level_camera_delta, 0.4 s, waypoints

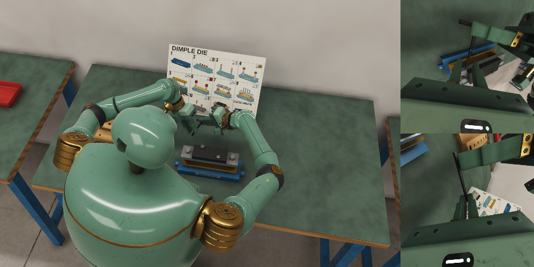R 14 1222 1005, -76 50 41, -44 -86 25, 5. L -29 1207 947, 44 87 -24, 76 -50 -42, 24. Base. Camera 1352, 0 79 61, 100 0 0

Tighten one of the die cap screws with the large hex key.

R500500499501500501495 L485471508500499500500 B500500500
